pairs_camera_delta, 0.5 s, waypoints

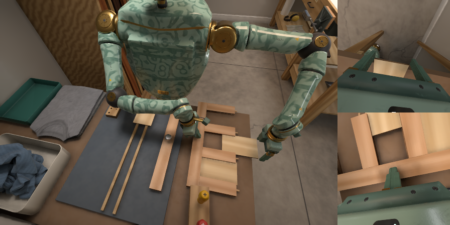R 142 111 827, 44 61 66, -22 79 -58, 0. L 428 166 794, -2 59 80, -20 79 -59, 96. Base. Camera 1569, -3 -60 -80

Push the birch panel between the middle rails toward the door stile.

R: position x=+0 y=+4 z=+5 rotation rx=+0.2 ry=-0.3 rz=+0.2 grip=+1 | L: rotation rx=+0.0 ry=+0.2 rz=+0.0 grip=-56 | base forward=+0 left=+0 turn_left=+0.0
